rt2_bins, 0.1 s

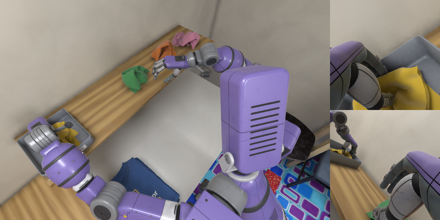R 518 -121 1268, 40 40 -83, 58 59 56, 36, tips 15 21 124, 21 72 125, 4 72 125, -13 72 122. L 736 340 1159, 25 0 -97, -97 -1 -25, 24, tips 15 -27 124, 21 -68 126, 4 -66 125, -12 -64 121. Base. Camera 151 278 1826, 36 -42 -83, -76 -65 0

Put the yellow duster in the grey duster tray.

0 128 128 128 128 128 128 159 128 128 128 128 128 128 128 128 128 128 128 128 127 128 129 128 128 128 176 128 128 128 128 128 128 128 128 128 128 128 128 128 128 128
